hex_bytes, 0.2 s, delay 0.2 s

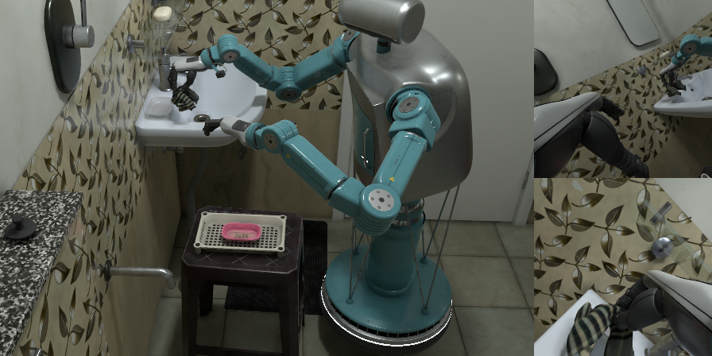R -286 921 1798, -38 92 1, -92 -38 3, 0, tips 14 36 125, 22 50 125, 4 49 125. L -103 861 1386, -33 82 46, 78 52 -36, 91, tips 15 6 124, 21 -100 126, 4 -100 126. Base. Camera 1849, 0 58 82, 100 -1 0

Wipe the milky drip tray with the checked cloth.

9E969881073387A73CFF48068157F37FE7EE7FA8008008008008008008008008000ED800800800800800800800800800800800800
